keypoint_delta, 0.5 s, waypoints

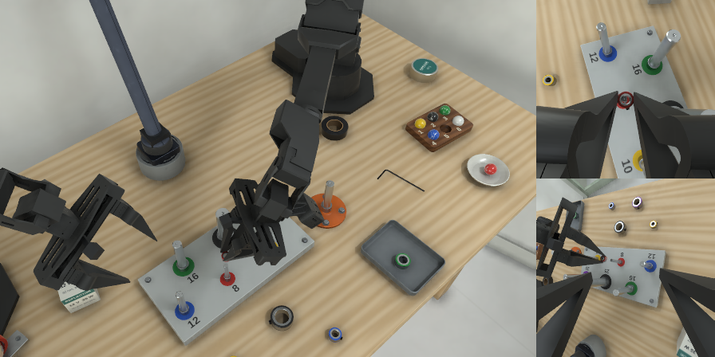R -187 589 325, 59 80 5, -54 44 -72, 66. L -65 697 391, -49 86 -16, -33 -1 94, 15. Camera 807, 0 79 62, 100 0 0

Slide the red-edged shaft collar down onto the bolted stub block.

L499506498500501493497500502
